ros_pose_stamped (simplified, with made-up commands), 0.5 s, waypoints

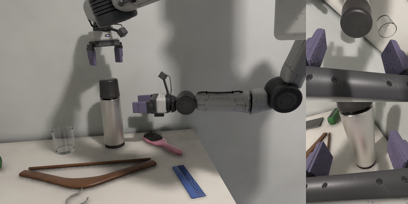R 591 18 168, 84 55 0, 55 -84 0, 94. L 680 77 332, 0 0 -100, 19 98 0, 94. Camera -80 694 408, 64 -73 -24, -76 -65 -6
right_pose: {position: {x: 0.5907, y: 0.0185, z: 0.1678}, orientation: {x: -0.677, y: -0.202, z: -0.678, w: 0.203}}
right_gripper: {position: 0.0940}
left_pose: {position: {x: 0.6804, y: 0.0773, z: 0.3323}, orientation: {x: -0.096, y: -0.995, z: 0.000, w: 0.000}}
left_gripper: {position: 0.0940}

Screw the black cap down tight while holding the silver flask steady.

finished: true
